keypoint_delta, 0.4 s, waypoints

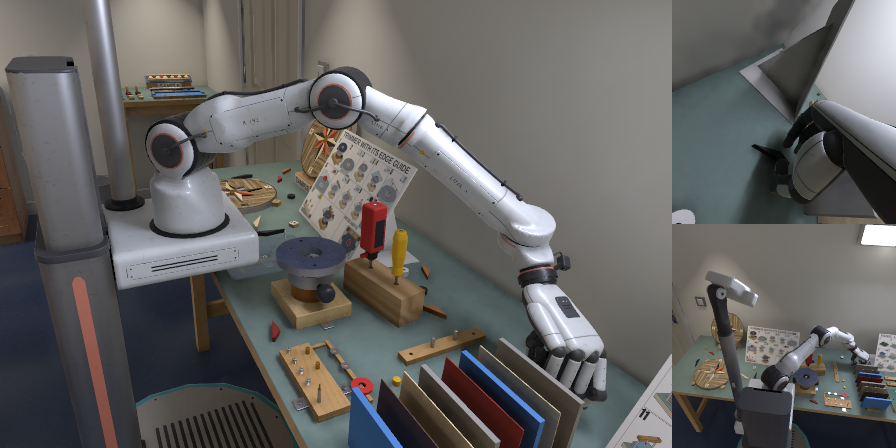R 400 602 641, -14 98 -17, 44 -9 -89, 12, tips 24 43 154, 25 91 156, 9 62 104, -14 57 93, -30 55 84. Base. Camera 1434, 2 41 91, 100 -4 0

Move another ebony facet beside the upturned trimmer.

R500504500503500496499501504t501500501i500499500m500500502r500500502l501500501 B500500500
